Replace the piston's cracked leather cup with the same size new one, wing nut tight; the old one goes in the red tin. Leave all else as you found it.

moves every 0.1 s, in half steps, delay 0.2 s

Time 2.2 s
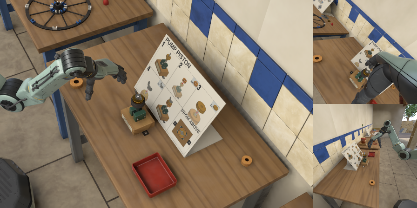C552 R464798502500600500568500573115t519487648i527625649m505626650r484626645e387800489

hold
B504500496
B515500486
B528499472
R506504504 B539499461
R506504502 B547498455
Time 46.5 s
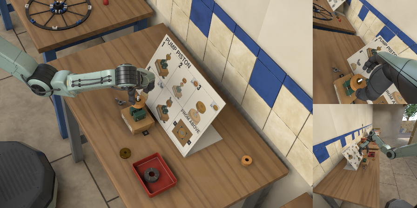C552 R497822515500600500547500588066t519513649i530599650m508599650r487548580e411799507

R474476399t500501500m500499500r500501500
R474490397m500500501
R475512407t500505500i500497500m500498500r500500499
R478532421t500501500i500499500m500499500r500500501
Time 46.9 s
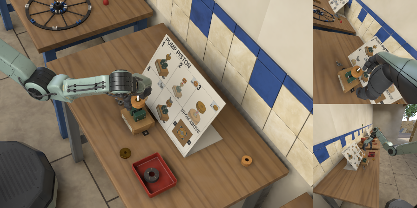C552 R493814497501600500547500588061t519516649i530597650m508597649r487549579e411794498

R485560440t500501500
R490582455t500505500i500497500m500497500r500500499
R490596465t500501500i500500501m500500501r500499500
R490602470t500505500i500497500m500498500r500500499
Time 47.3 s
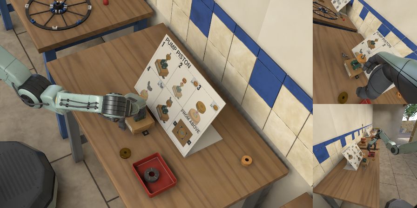C552 R489824482500600500547500589059t519518649i530596650m508596649r487549580e407794490

R492602471t500497500i501500500m500500501r500500501
R493596475m500499500
R496558485i500501500
R498518494
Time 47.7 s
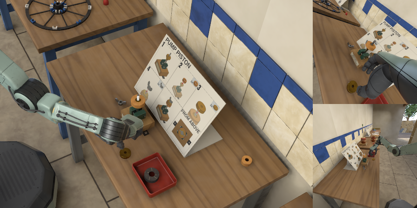C552 R487847475499600500546500589054t519520649i531593650m508594650r487548579e404797487

hold
R499498502m500501500
hold
R500504500
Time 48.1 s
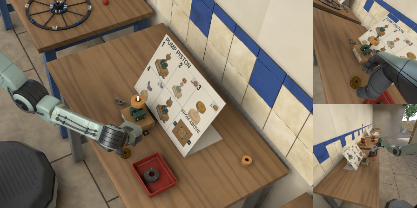C552 R487852473500600500547500588057t519518649i531594650m508594650r487548580e403798487

R496526501
R493548504
R495552504
R498544501t500502500i500499500m500498500
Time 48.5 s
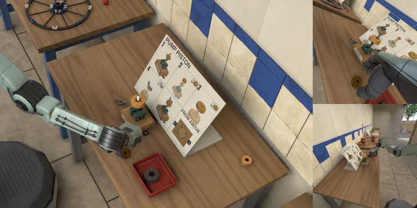C552 R486856473500600500547500589057t519518649i531594650m508595650r487548580e402799487

R500528500t500505500i500495500m500495500
R500516500t500505500m500495500
Rt500504500i500495500m500495500
Rt500504500i500495500m500495500
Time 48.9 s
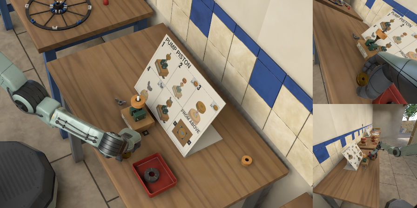C552 R486864474500600500547500588051t520521649i531591650m508591650r487548580e402799487

Rt500504500m500495500
Rt500504500i500495500m500495500
Rt500504500i500495500m500498500
Rt500503499i500499499m500498499
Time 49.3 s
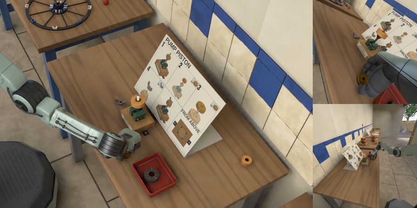C552 R486864474500600500547500588041t520525649i531585650m508585650r487548580e402799487

Rt500508498i500498499m500497498r500500497
Rt501512498i499496499m500494498r500500496
Rt501512498i499495499
Rt501512498i499494499r500500496
R500498500m500493498
R500490500r500500497
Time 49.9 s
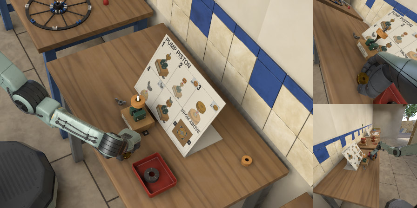C552 R486864474500600500547500588039t520527648i530585650m508585650r487548576e402799487

R501478502r500501497
R502454506
R504432513r500501497
R505416528
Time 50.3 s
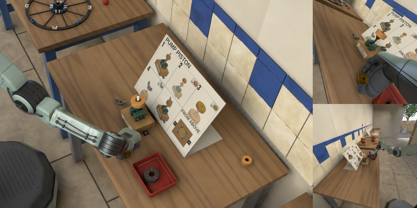C552 R486862474500600500547500588039t520527648i530585650m508584650r487549572e402800487

R509408539r500501497
R512404542
R514404544
R514404542r500501499
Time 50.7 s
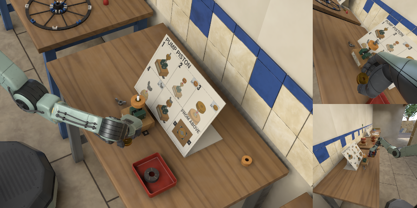C552 R487845479501600499547500588039t520527648i530585650m508584650r487550569e402801490

R512408544
R511418549
R513432556
R518462566
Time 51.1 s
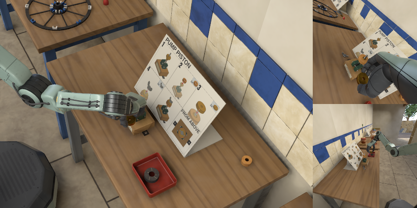C552 R490824489500600499547500588039t520527648i530585650m508584650r487551567e407797493

R521490577
R524514587
R524526587
R515520554
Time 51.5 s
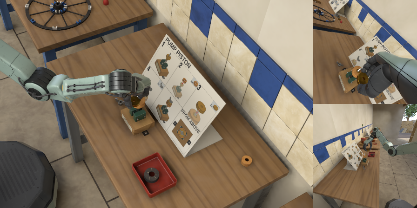C552 R494815503500600500547500588039t520527648i530585650m508584650r487551567e411795500

R505504517
hold
R497498497
hold
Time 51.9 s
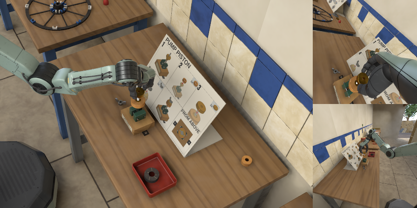C552 R497819516500600499547501589039t520527648i530585650m508584650r487551567e412797507

R498504501
R497508497
R497512497
R499514498
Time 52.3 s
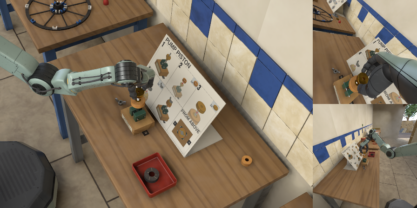C552 R497819515500600500547500588039t520527648i530585650m508584650r487551567e412797507

R500518500
R500526500
R500530500
R499528498t500509498i500495499m500495499
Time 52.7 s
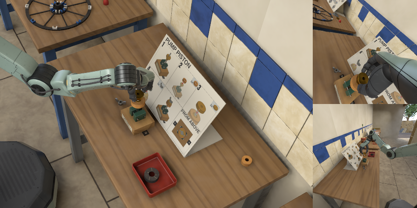C552 R496823515500600500547500589039t520527648i530585650m508584650r487551567e411799507

R498516501t500503500i500498500m500498500
Rt500499500i500501500m500500499
Rm500501500
R499500498t500499500i500501500
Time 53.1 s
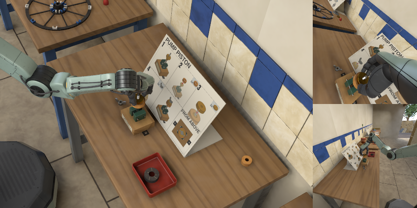C552 R497828515500600500547500588039t520526648i531585650m508585650r487551567e409800507

Ri500501500m500501500
Rt500497500i500503500m500503500
Rt500495500i500506500m500507500r500499503
Rr500499506
R500484500i500503500m500503500r500499506
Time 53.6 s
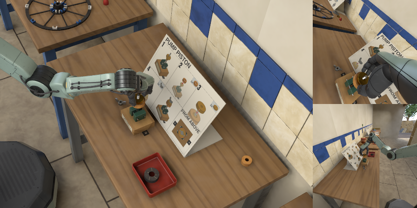C552 R496828515500600500547500588045t520524649i531588650m508588650r487551567e409801507

R501452502r500499507
R490438515t500505500i500497500m500496500r500498507
R467456544t500506500i500493500m500493500
R454488560i500490500m500495500
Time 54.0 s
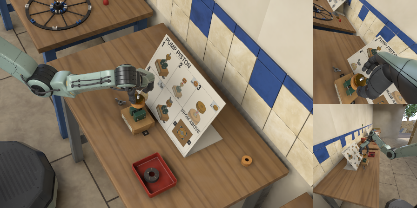C552 R496821515500600500547500588053t519520649i531592650m508593650r487550576e410799507

R458520557t500504500i500495500m500495500
R467550546t500503500i500496500m500495500
R474574534t500503500m500496500
R479586529t500501500m500499500
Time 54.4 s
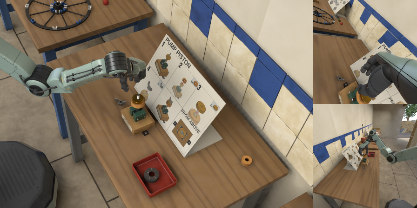C552 R488821527501600499547500588039t520527649i531584650m508585650r487548579e406806512

R480588526t500506499i500497500m500498499r500500498
R478588527t500502500i500500501m500499500r500500501
R479588529t500503500i500499500m500498500r500501500
R483572521t500499501i500501500m500501501r500500501
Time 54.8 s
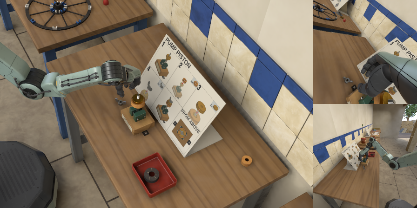C552 R482842534500600500547500588031t520531648i531581650m508582649r487548579e395818518

R491536511t500499500m500501500
hold
hold
hold
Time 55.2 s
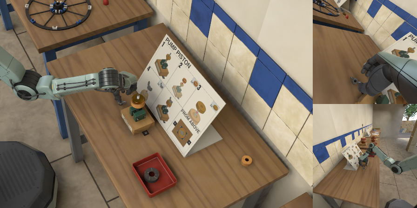C552 R480852537500600500547500589032t520531649i531582650m508582650r487548580e390822520

R490526503
R483550507
R487554506
R496542501t500501500i500498500m500498500
R498530501t500504500i500494500m500495500
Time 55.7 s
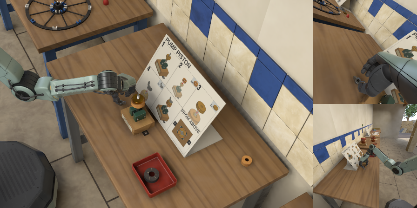C552 R478857537500600500547500588033t520530648i531582650m508582650r487548580e387824520

R500516500
R500508500t500504500i500494500m500495500
Rt500504500i500494500m500495500
Ri500494500m500495500
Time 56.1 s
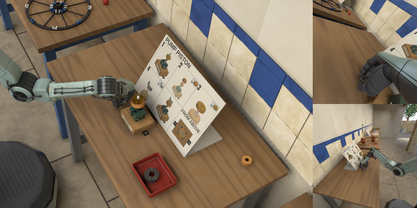C552 R478864538500600500547500589025t520533648i531577650m508578650r487548580e385825521

Rt500503500i500493499m500495500
Rt500504500i500493499m500495500
Rt500499500i499499499m500495500
Rt500504499i499497499m500499499
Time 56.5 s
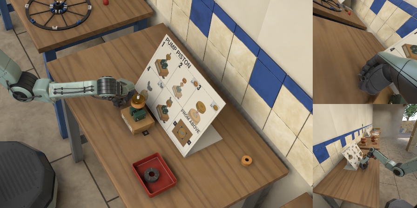C552 R478864538500600500547500589017t520536649i531572651m508573650r487548580e385825521

Rt501509497i498495498m500497497r500500497
R500500500t501514496i499493498m500496497r500500496
R500494500
R500482500m499495498r500500497
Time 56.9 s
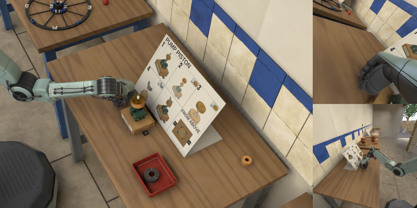C552 R478864538500600500547500589015t520536649i531570650m508571650r487548579e385825521

R500458500r500500497
R501436498r500500497
R506418492r500501497
R509410489r500501497
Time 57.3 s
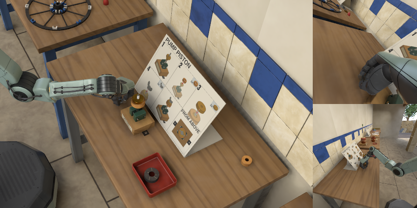C552 R478860538500600500547500588014t520538648i531570650m508571649r487548574e386825521

R511404489
R511404487r500501497
R511404487
R513406486
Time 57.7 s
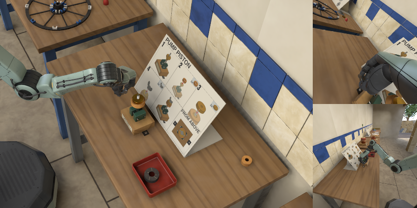C552 R479841536501600500547500588013t520538648i531570650m508571649r487549571e393820519

R518414481r500502499
R525428470
R539456454
R551486438
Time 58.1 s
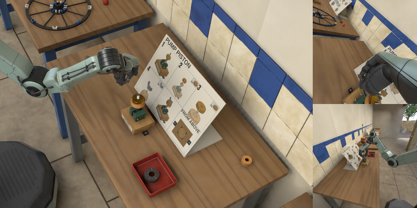C552 R482820532500600500547500588013t520538648i531570650m508571649r487551568e402811516

R556514433
R551530438
R531524462
R509508487
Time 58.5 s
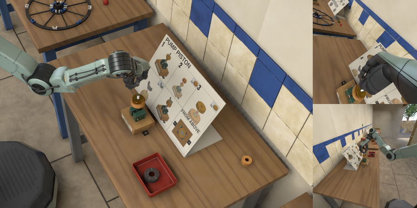C552 R493816520499600500546500589013t520538648i531570650m508571649r487552568e410799509

hold
hold
R499506504
R501510504
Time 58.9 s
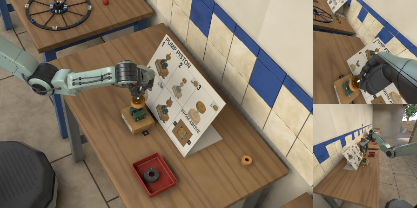C552 R497819515500600500547500589013t520538648i531570650m508571649r487552568e412797506

R499512504
R499512502
R499516502
R500518500t501509498i499495499m500496499
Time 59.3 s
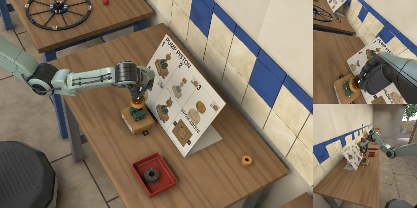C552 R497821515500600500547500588013t520538648i531570650m508571649r487552568e411798507

Rt500503500i500498500m500499500
Rt500499500i500501500m500501500
hold
Ri500502500m500501500
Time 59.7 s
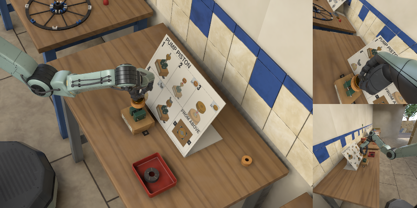C552 R497824515500600500547500588014t520537648i531570650m508571650r487552568e410799507

Rt500500499i500502500m500501500
Rt500498500i500504500m500504500
Rt500493500i500508500m500509500r500498503
Rt500489500i500512500m500511500r500499506
R499496504t500488500i500513500m500512500r500499506
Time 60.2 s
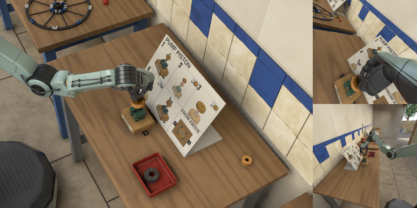C552 R497824516500600500547500588020t519535648i531574650m508575649r487552568e410799507

R495494514t500490500i499511499m500510500r500499507
R491494527t500495501i499507500r500498505
R488496539t500499500r500498505
R496498545t500501500
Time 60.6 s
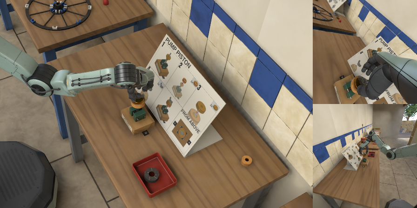C552 R496823518500600500547500589048t519521648i531588650m508589650r487550576e410799508

R510500543
R522502535t501502500
R536500525t502504500
R542500511t501505500
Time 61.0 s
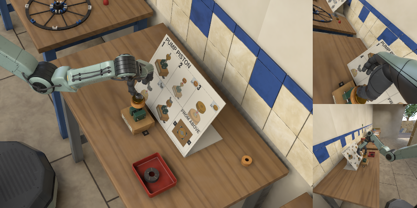C552 R496823526500600500547500588053t518518649i530591650m508590650r487548580e410801512

R543500492
R536500473t497505500
R524500460t496503500
R506500455t495500500
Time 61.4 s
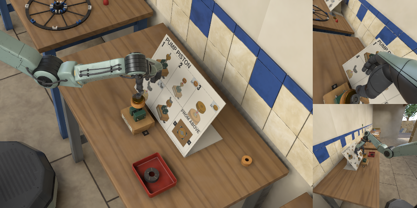C552 R505823528499600500547501588049t523523649i530591650m508591650r487548580e415794513

R486500456
R470500465t497496500
R459502478t498495500
R455502496t500494500
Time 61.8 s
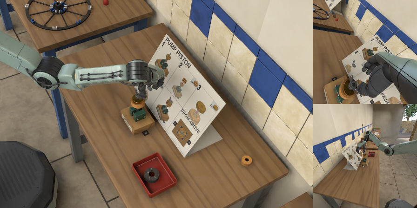C552 R505823519500600500547500588045t518527649i530591650m508591650r487548580e416791509

R459502516t501495500
R469502529t503496500
R482500540
R498500546t505499500
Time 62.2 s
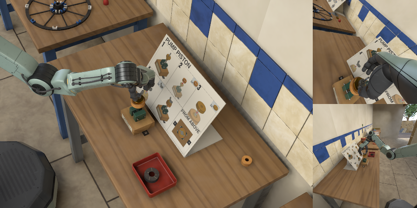C552 R496823519501600500547500588051t515521648i530591650m508591650r487548580e410799508

R516500543t505501501
R531502531t504504500
R542500516t503506500
R543500498t501507500
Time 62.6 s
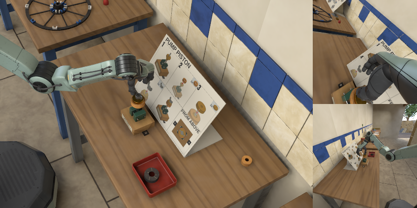C552 R497823528500600500547500589056t520515649i530591650m508591650r487548580e410801513

R540500481t497507500
R530500467t496506500
R515500456t494504500
R496500454t494500500
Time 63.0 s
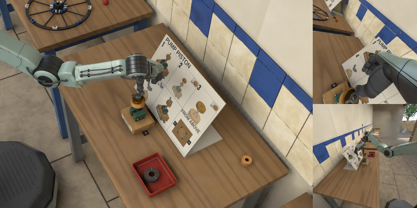C552 R506823526499600500547500588049t525523649i530591650m508591650r487548580e416793513

R478500458t495497500
R463500471500500500500t496495500
R455502487t498494500
R457502508t500494500
